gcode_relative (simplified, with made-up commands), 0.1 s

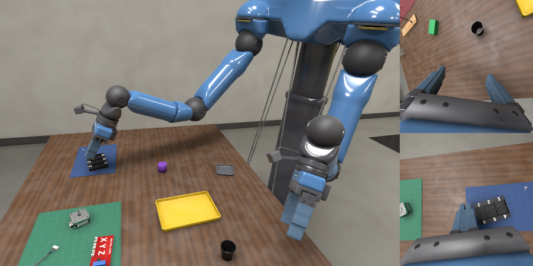R 743 -348 933, 45 -19 -87, -39 -92 0, 2. L 554 280 965, 49 8 -87, -76 -44 -47, 94. Base. Camera 994 402 1372, -65 -62 -43, -71 70 5

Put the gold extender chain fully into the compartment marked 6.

T1 G91 G1 X-9.0 Y-6.7 Z-5.7 A0.2 B0.4 C-0.8 S5.9
